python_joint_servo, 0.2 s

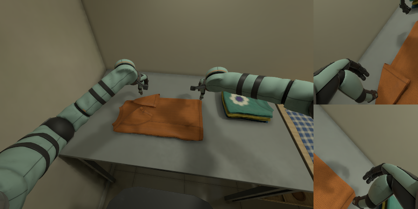R joints 80 41 -87 77 66 -60 88, 624 -134 82, 0 0 -100, 100 0 0, 45, tips 12 11 104, 18 68 105, 3 68 106. L joints 48 31 -31 86 56 -87 53, 599 152 101, 0 0 -100, -98 20 0, 36, tips 12 -15 105, 18 -64 105, 3 -64 105. Torso joints 275. Base. Head 8 46. Camera 121 11 596, 62 10 -78, 14 -99 -1
right.servo_j([1.397, 0.718, -1.527, 1.345, 1.156, -1.054, 1.539])
right.gripper.move(0.045)
right.move_thumb(0.012, 0.011, 0.104)
right.move_index(0.018, 0.068, 0.105)
right.move_middle(0.003, 0.068, 0.106)
left.servo_j([0.829, 0.532, -0.534, 1.505, 0.980, -1.514, 0.926])
left.gripper.move(0.036)
left.move_thumb(0.012, -0.015, 0.105)
left.move_index(0.018, -0.064, 0.105)
left.move_middle(0.003, -0.064, 0.105)
torso.move(0.275)
base.move(0.000, 0.000, 0.000)
head.move(0.139, 0.803)

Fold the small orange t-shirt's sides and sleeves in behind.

right.servo_j([1.392, 0.713, -1.527, 1.335, 1.151, -1.048, 1.536])
right.gripper.move(0.044)
right.move_index(0.018, 0.067, 0.105)
left.servo_j([0.824, 0.525, -0.540, 1.510, 0.963, -1.512, 0.938])
head.move(0.138, 0.803)
